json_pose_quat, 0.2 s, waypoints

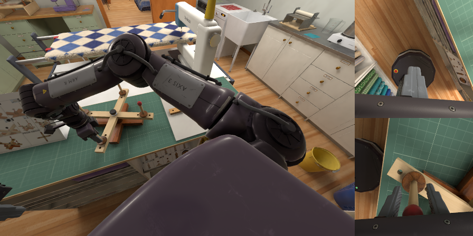R 556 47 147, -1 0 -100, 99 -11 -1, 42. L 385 266 263, 0 0 -100, 50 -86 0, 0. Base. Head -44 54. Camera 109 -48 656, 42 -41 -81, -69 -72 0
{"right": {"position": [0.556, 0.047, 0.147], "rotation": [0.001, -0.744, -0.669, 0.003], "gripper": 0.042}, "left": {"position": [0.385, 0.266, 0.263], "rotation": [0.000, 0.965, 0.261, 0.001], "gripper": 0.000}, "base": [0.000, 0.000, 0.000], "head": [-0.764, 0.943]}

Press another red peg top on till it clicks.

{"right": {"position": [0.556, 0.047, 0.121], "rotation": [-0.001, -0.738, -0.675, -0.002]}, "left": {"rotation": [0.000, 0.965, 0.261, 0.002]}, "head": [-0.758, 0.943]}
